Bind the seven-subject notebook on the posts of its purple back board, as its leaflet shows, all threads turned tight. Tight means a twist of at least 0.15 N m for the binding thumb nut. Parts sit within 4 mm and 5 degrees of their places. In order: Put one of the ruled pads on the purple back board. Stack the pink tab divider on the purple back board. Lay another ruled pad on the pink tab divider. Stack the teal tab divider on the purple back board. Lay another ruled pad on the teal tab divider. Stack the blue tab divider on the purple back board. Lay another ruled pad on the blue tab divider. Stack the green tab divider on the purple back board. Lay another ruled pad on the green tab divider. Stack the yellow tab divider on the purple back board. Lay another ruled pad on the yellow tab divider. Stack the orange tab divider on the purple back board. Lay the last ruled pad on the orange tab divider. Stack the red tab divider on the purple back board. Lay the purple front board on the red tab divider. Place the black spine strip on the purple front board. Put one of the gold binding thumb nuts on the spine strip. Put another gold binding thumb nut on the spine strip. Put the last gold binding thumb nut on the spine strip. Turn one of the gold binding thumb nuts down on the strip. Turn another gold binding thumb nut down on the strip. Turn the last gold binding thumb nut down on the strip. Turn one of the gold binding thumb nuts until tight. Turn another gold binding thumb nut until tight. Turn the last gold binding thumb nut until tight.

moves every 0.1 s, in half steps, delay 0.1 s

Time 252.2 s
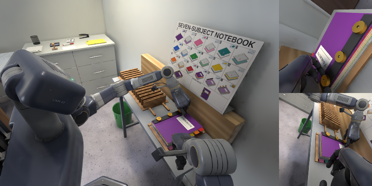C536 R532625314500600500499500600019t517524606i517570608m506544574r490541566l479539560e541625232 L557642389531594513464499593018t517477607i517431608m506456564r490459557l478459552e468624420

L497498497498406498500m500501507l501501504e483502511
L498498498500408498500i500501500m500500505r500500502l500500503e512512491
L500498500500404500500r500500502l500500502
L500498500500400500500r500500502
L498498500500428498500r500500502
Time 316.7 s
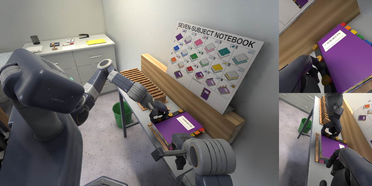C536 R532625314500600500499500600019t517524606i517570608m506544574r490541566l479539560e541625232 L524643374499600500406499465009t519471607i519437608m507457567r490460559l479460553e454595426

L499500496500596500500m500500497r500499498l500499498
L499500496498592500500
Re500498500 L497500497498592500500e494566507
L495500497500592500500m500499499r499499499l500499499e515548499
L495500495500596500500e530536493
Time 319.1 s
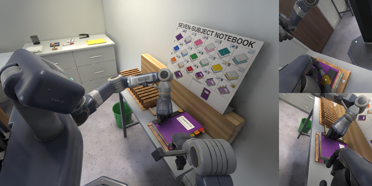C536 R532625314500600500499500600019t517524606i517570608m506544574r490541566l479539560e541625232 L525643372501600500514500599010t519471607i518436608m507455563r490457556l478458551e465617423

L493500503500482502500t500502500i499498500
L496500501500448500500t501504501i500497500
L496500501500416500500t501505501i500496500e428502537
L497500503500402500500t500505501i499495500m500501504r500502504l500501503
L497498503500398500500t499502499m500501506e428478529
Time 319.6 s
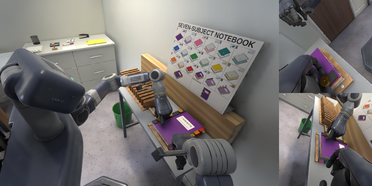C536 R532625314500600500499500600019t517524606i517570608m506544574r490541566l479539560e541625231 L525643373499600501466499594017t518476608i517432608m507455563r490457556l478458551e456618428

L498498502500400498500i500499500m500500506r500502507l501502506
L498498500500404498500t499499499m500500506l501501503e450444513
L498498500498408498500m499501505l500500502
L496500499498410498500r500500502l500500502
L496500499500410500500m500500502r500500502e528476492
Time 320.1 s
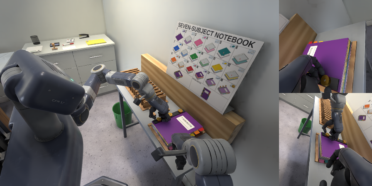C536 R532625314500600500499500600019t517524606i517570608m506544574r490541566l479539560e541625232 L524643373500600501402500522018t517476607i517430608m506457573r490459563l478460557e441602431

L496500499500406500500r500500502e561492483
L498502500498402500500r500500502l500500502
L498500500500400500500i499499500
L496500499500398502500e588442440
L496500499500398502500e583448433
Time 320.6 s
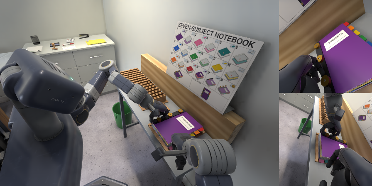C536 R532625314500600500499500600019t517524606i517570608m506544574r490541566l479539560e541625232 L524643373500600500418500442018t517476607i517430607m506456574r490459566l478460559e456596425

L496500499502422500500
L496500499502464500500
hold
L496500501500498502500
hold
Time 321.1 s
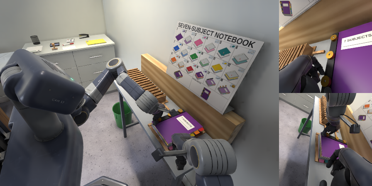C536 R532625314500600500499500600019t517524606i517570608m506544574r490541566l479539560e541625232 L524643373501600500452501412018t517476607i517430607m506456574r490459566l478460559e469589415

hold
Lt500495500i500505500
hold
hold
Lt500502500i501505501
Li501505500
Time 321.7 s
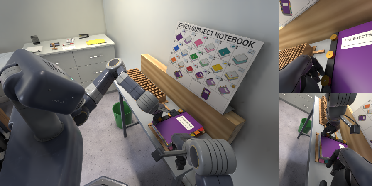C536 R532625314500600500499500600019t517524606i517570608m506544574r490541566l479539560e541625232 L524643373500600500452500412012t517473607i517434607m507456574r490459566l478460559e469589415

Li501505500
Lt500498499i500502499
Lt501491497i501506496m500500498r500500498l501500498
Lt501486495i502511494m500500497r500500497
Lt501487494i502512493m500500497l501499497
